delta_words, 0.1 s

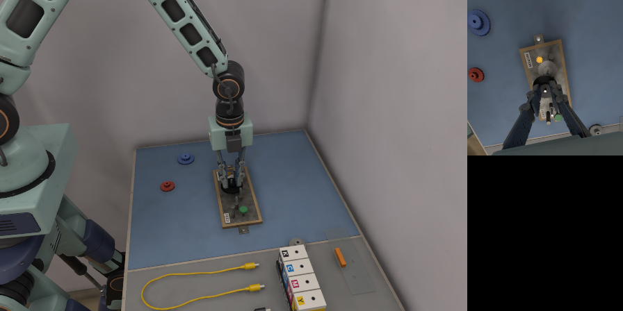R -16 634 664, 0 100 0, 98 0 21, 21. Camera 1515, -1 64 77, 100 2 0

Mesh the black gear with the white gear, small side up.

R down 6 close 10
